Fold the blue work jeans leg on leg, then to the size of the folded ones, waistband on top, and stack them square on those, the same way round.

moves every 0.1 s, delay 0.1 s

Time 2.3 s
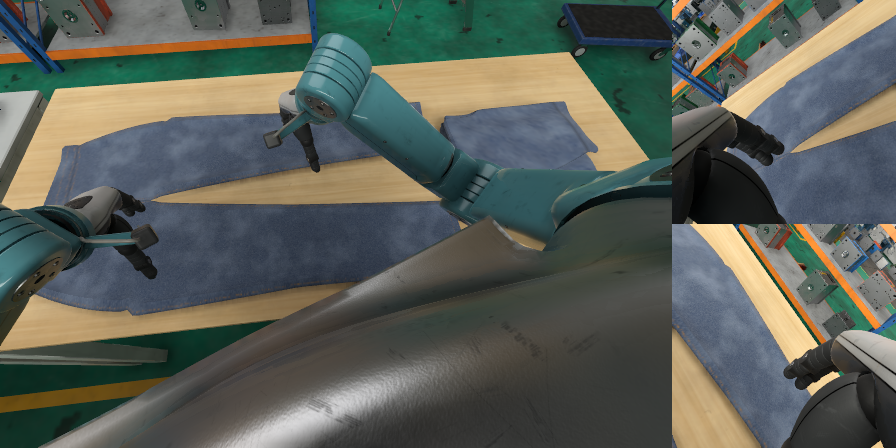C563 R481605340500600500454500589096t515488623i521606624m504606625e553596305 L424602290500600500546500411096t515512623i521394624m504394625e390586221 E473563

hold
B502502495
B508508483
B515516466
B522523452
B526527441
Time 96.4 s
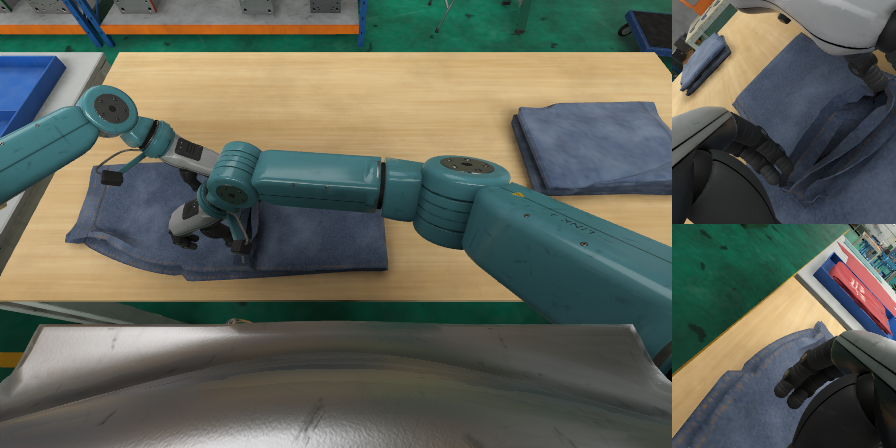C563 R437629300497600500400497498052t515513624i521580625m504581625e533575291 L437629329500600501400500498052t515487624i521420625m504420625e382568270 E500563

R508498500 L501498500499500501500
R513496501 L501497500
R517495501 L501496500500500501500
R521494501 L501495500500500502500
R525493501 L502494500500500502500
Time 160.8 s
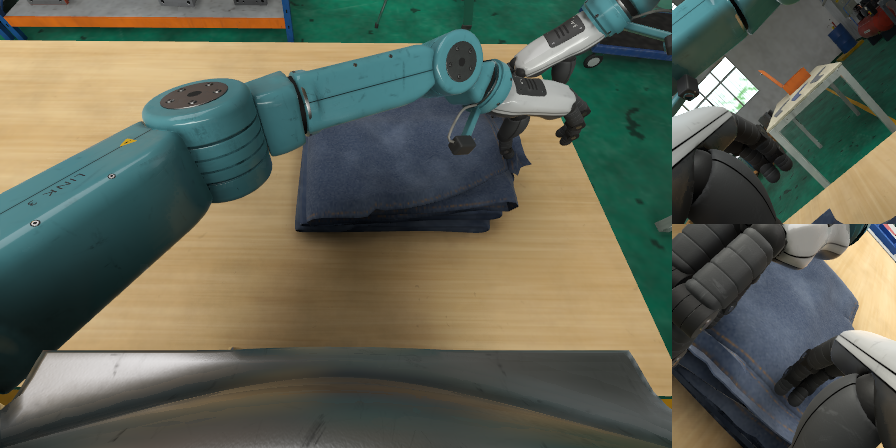C563 R577589351510599500401510498058t515510624i522583626m504583625e608543286 L576586326548588501412548498059t515491625i521416625m504417625e468553296 E500563

R496470500i499501500 L496470500
R496473500 L496472500
R497483500 L497483500
hold
R500500500500500500500
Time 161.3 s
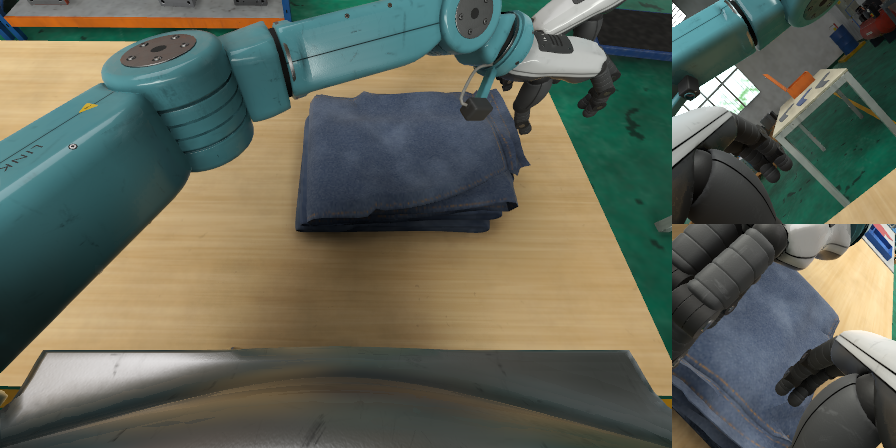C563 R575579351510599500401510498059t515510624i521584626m504583625e607539287 L574575326548588501412548498059t515490625i521416625m504417625e465546298 E500563

hold
R501500500t500498501i500502500m500503501 L499500500
R502499500500501500500t500492501i500508500m500509501 L495500500500500501500
R504498499500503501500t500487500i500513499m500513500 L490500501500500502500
R507497497500504501500t500486500i500513500m500516499e508496492 L485500502500500503500
R509497496500505502500t500485498i500514498m500515499 L481500503500500504500
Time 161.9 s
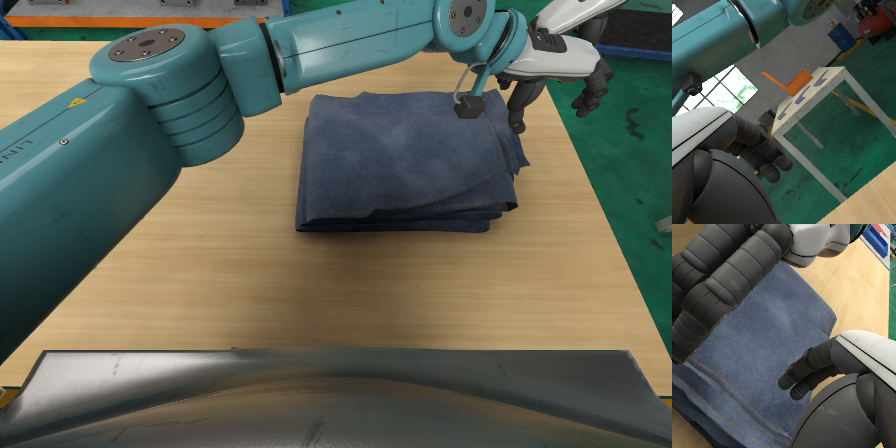C563 R577578350509600500400509501084t515497625i521596625m504597625e609538285 L570575326546589501411546498059t515490625i521416625m504417625e461545300 E500563

R511496495501506502500i500509499m500510500 L476500503500500505500
R512495494501507502500 L471500503500500506500e475488508
R514494491500509503500 L466501504500500507500e472486507
R516494490500510503500 L463501504500500507500e471488506
R517493489500511503500 L462501504499500508500e471489504
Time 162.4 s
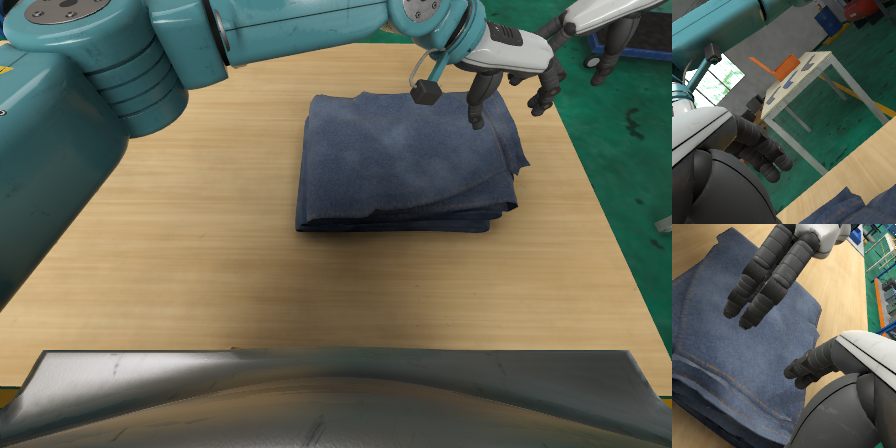C563 R584575346505600500401505516096t515488623i521605624m504607625e616538278 L554576328536593502407536497059t515490625i521416625m504417625e447540303 E500563

R516493488500511503500 L460502504499501509500e472489503
R516493487501512504500 L460502504500501509500e471490501
R516493486501512504500 L460503504500500508500e472491500
R516492484501513503500 L458505504499500508500e471493499
R515492483501514503500 L456507504499500508500e471495498
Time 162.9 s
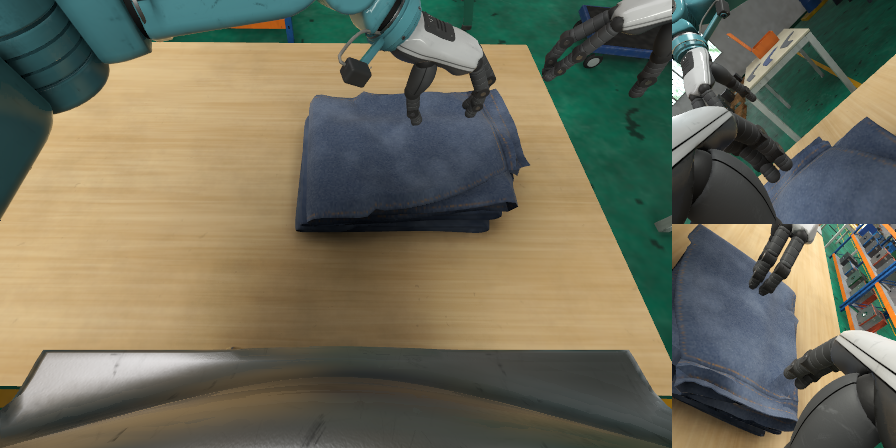C563 R592571339499600501408499538096t515488623i521605624m504607625e625537264 L531578330522598501402522497059t515490625i521416625m504417625e431535304 E500563

R515492482501514503500 L456508504500500507500e470497496
R515492481502514502500 L457510504500500507500e471498495
R514493480502515502500 L460513503499500508500e476500495
R513494480501515503500 L465514502499500508500e480500495
R511494481501513503500 L473515502500501507500e487500496
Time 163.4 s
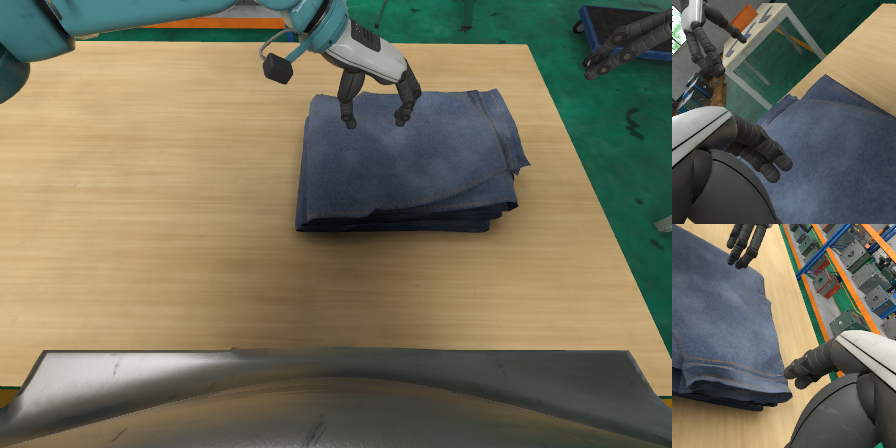C563 R600567329495600505422493562096t515488623i521605624m504607625e632535245 L508583332508600500400508497059t515490625i521416625m504417625e417534301 E500563

R510495481501513503500 L481517501500501506500
R508496483502512502500 L489519500499500504500
R507497484502510502500 L493520500499500503500
R505498487502508502500 L495519501500500502500
R503499489501507502500 L497518500
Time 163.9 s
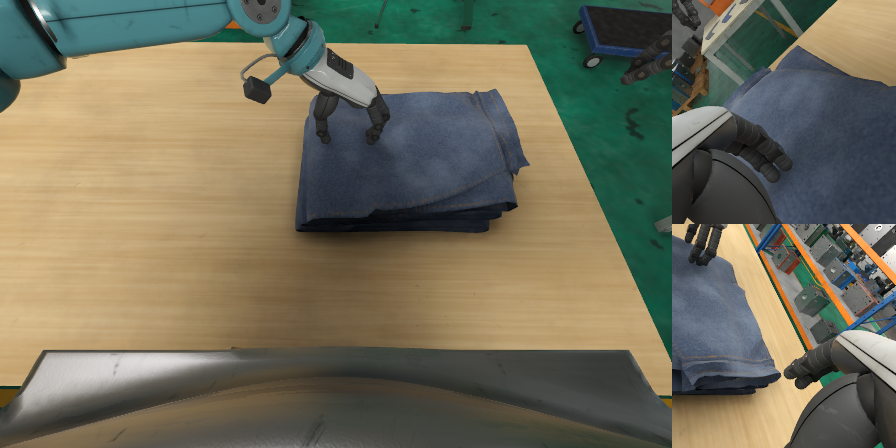C563 R604565320492599510436488576096t515488623i521605624m504607625e634533230 L502594332501600500400501498058t515490625i521416625m504417625e415537301 E500563

R502499491501505501500 L499515500500500501500i500501500
R502499494501504501500 L500511500t500497500i500504500m500502500
R502500497 L500508500500500501500t500495500i500505500m500503500
L499506500t500496499
Li500503500m500502500
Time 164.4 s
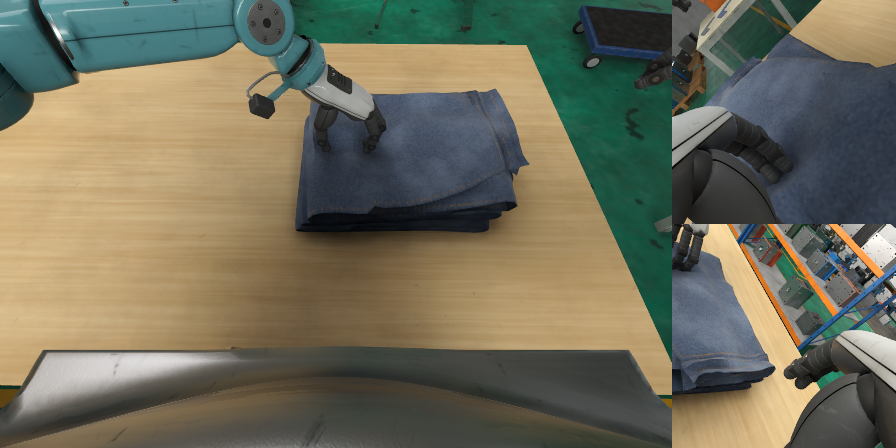C563 R605565318491599511441486580096t515488623i521605624m504607625e634532225 L502597332501600500400501498052t515486624i521419625m504418625e415539301 E500563

Lt500499500i500503500m500503500
hold
Lt500501500
hold
hold
Li500502500
hold
hold
Lt500501500
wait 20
L498503500
L498502500
L498502500
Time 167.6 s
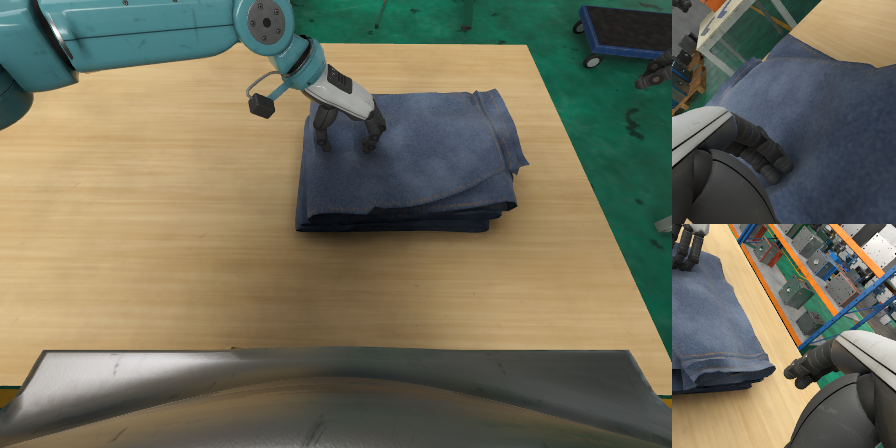C563 R605565318491599511441486580096t515488623i521605624m504607625e634532225 L502597332501600500400501498053t515487624i521419625m504419625e415539301 E500563

L497501500
L496502500
L496502500
L495502500
L494502500
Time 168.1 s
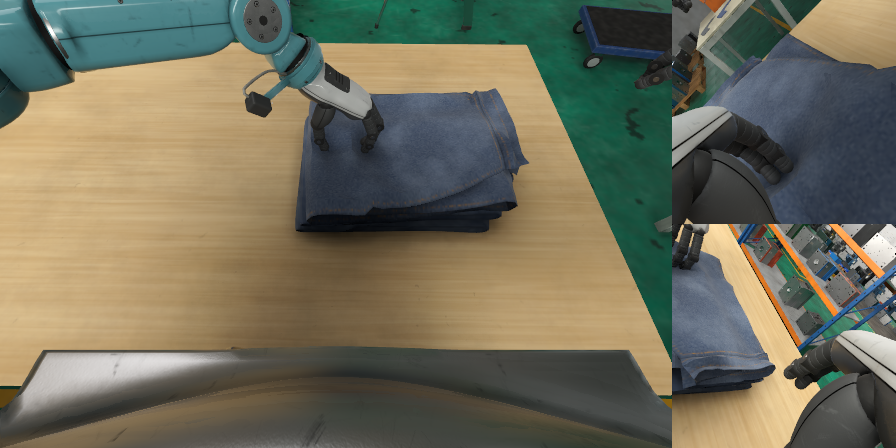C563 R605565318491599511441486580096t515488623i521605624m504607625e634532225 L500597332501600500400501498054t515488624i521419625m504419625e414539300 E500563

L495503500e497497499
L495502499
L496502499
L496502500
hold
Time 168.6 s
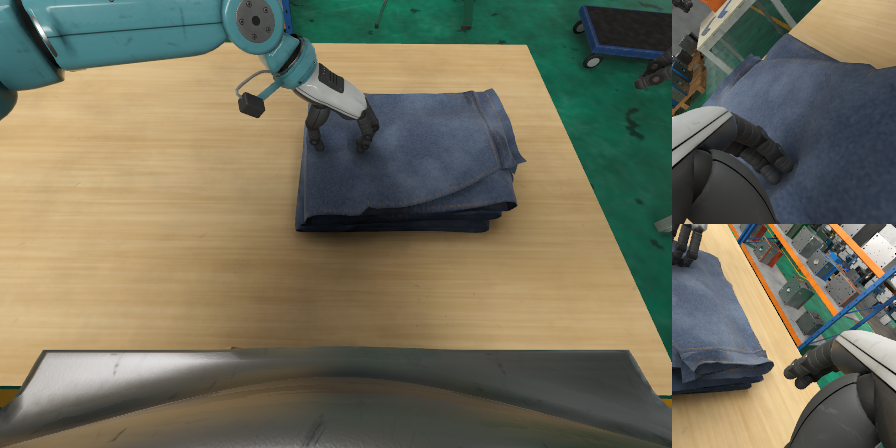C563 R605565318491599511441486580096t515488623i521605624m504607625e634532225 L499597332501600500400501498054t515488624i521419625m504419625e413538300 E500563

hold
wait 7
L498496500
L498490500
L499483500
L498478499500498500500
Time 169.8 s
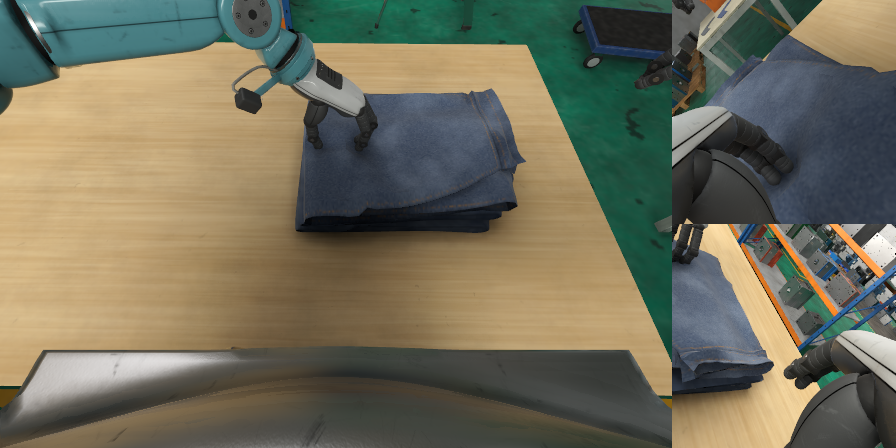C563 R605565318491599511441486580096t515488623i521605624m504607625e634532225 L498594332500600500400500498053t515488624i521420625m504420625e412536300 E500563

L493473498500495499500t500501500i500497500m500497500
L486469497501491498500t500502500i500496500m500496500
L474468494501488497500e468479484
L464468491500487496500e460480477
L458473489500486496500e457484471
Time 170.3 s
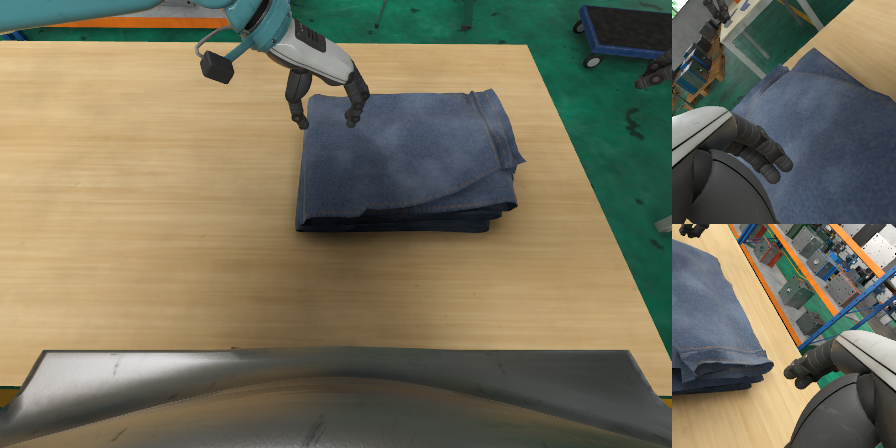C563 R605565318491599511441486580096t515488623i521605624m504607625e634532225 L490578330504600502402504483057t515489624i521417625m504417625e398527292 E500563

L457479489500486497500
L457485489500485498500
L458488490500484499500
L457490490500484499500
L456491490501484499500
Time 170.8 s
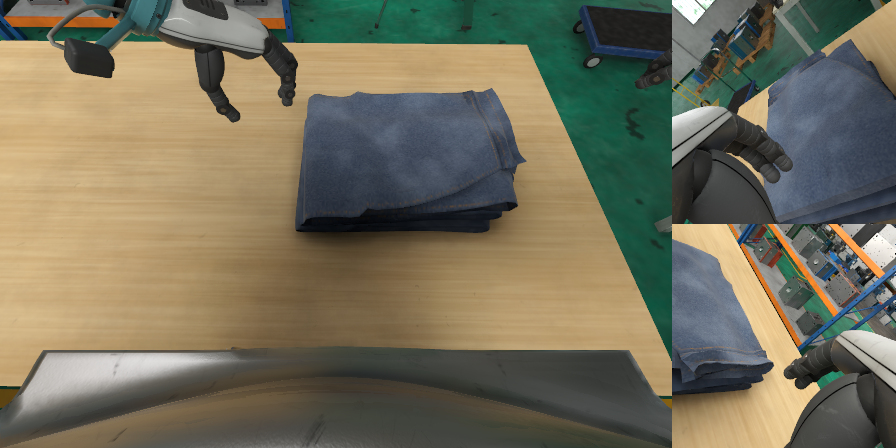C563 R605565318491599511441486580096t515488623i521605624m504607625e634532225 L467568324508600504411509456057t515489624i521417625m504417625e378524273 E500563

L454492490501485499500
L453493489500485499500
L453493489500484499500
L453494489501485499500
L456497490501486500500
